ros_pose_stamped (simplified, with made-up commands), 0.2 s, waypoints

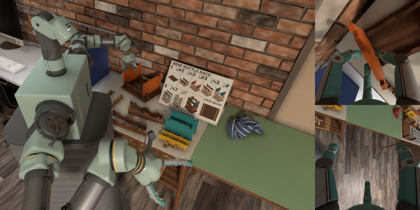R 408 -306 397, 61 26 -75, 56 -81 18, 142, tips 0 -82 147, 71 41 147, -71 41 147. L 250 739 138, 20 23 -95, 72 -69 -1, 37, tips 0 28 146, 22 -13 146, -22 -13 146. Base. Camera 323 -710 1020, 7 76 -64, 100 -4 6
right_pose: {position: {x: 0.4076, y: -0.3060, z: 0.3970}, orientation: {x: -0.882, y: -0.310, z: -0.355, w: 0.024}}
right_gripper: {position: 0.1421}
right_thumb: {thumb_x: 0.0000, thumb_y: -0.0818, thumb_z: 0.1467}
right_index: {index_x: 0.0707, index_y: 0.0408, index_z: 0.1467}
right_middle: {middle_x: -0.0707, middle_y: 0.0408, middle_z: 0.1467}
left_pose: {position: {x: 0.2501, y: 0.7388, z: 0.1377}, orientation: {x: -0.908, y: -0.388, z: -0.141, w: 0.067}}
left_gripper: {position: 0.0369}
left_thumb: {thumb_x: 0.0000, thumb_y: 0.0285, thumb_z: 0.1463}
left_index: {index_x: 0.0219, index_y: -0.0130, index_z: 0.1457}
left_middle: {middle_x: -0.0217, middle_y: -0.0131, middle_z: 0.1458}
base: {forward: 0.0000, left: 0.0000, turn_left: 0.000}

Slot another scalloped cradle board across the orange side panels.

right_pose: {position: {x: 0.4075, y: -0.3060, z: 0.3971}, orientation: {x: -0.882, y: -0.310, z: -0.355, w: 0.024}}
left_pose: {position: {x: 0.2495, y: 0.7384, z: 0.1430}, orientation: {x: -0.908, y: -0.388, z: -0.140, w: 0.067}}
left_gripper: {position: 0.0390}
left_thumb: {thumb_x: 0.0000, thumb_y: 0.0282, thumb_z: 0.1466}
left_index: {index_x: 0.0231, index_y: -0.0134, index_z: 0.1456}
left_middle: {middle_x: -0.0237, middle_y: -0.0137, middle_z: 0.1467}
base: {forward: 0.0001, left: -0.0001, turn_left: 0.000}
